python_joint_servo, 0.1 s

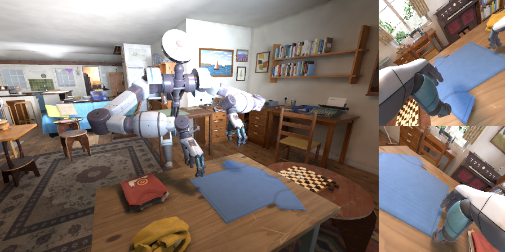R joints 83 44 -82 121 30 -76 71, 637 -63 848, -1 0 -100, 99 14 -1, 70, tips 22 13 153, 29 106 155, 6 101 154. L joints 62 65 -52 141 34 -87 72, 537 231 934, -1 0 -100, -99 -10 1, 70, tips 22 -13 153, 29 -105 155, 6 -101 154. Torso joints 471. Base. Camera 1388 -336 1308, -92 30 -27, 31 95 -2
right.servo_j([1.450, 0.768, -1.427, 2.106, 0.518, -1.330, 1.248])
right.gripper.move(0.070)
right.move_thumb(0.022, 0.013, 0.153)
right.move_index(0.029, 0.106, 0.155)
right.move_middle(0.006, 0.101, 0.154)
left.servo_j([1.080, 1.130, -0.913, 2.456, 0.590, -1.513, 1.248])
left.gripper.move(0.070)
left.move_thumb(0.022, -0.013, 0.153)
left.move_index(0.029, -0.105, 0.155)
left.move_middle(0.006, -0.101, 0.154)
torso.move(0.471)
base.move(0.000, 0.000, 0.000)

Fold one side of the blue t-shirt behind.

right.servo_j([1.437, 0.765, -1.431, 2.097, 0.502, -1.319, 1.250])
right.gripper.move(0.062)
right.move_thumb(0.022, 0.017, 0.153)
right.move_index(0.030, 0.101, 0.155)
right.move_middle(0.006, 0.096, 0.154)
left.servo_j([1.017, 1.123, -0.943, 2.450, 0.502, -1.487, 1.277])
left.gripper.move(0.063)
left.move_thumb(0.022, -0.017, 0.153)
left.move_index(0.029, -0.101, 0.155)
left.move_middle(0.006, -0.096, 0.154)
